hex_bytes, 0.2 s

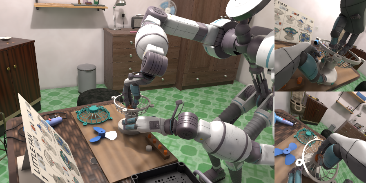R 1 479 941, -1 100 0, -49 -1 87, 16, tips 16 43 151, 34 76 153, 9 83 155. L 22 562 903, -42 55 73, 90 17 39, 73, tips 19 -10 153, 30 -112 155, 8 -94 154. Base. Camera 1338, 2 40 91, 100 -5 0

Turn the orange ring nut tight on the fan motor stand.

800800800800800800E408057DD8028018128017FD81180180080080080080080063980080080080080080080D7FA80A800800800
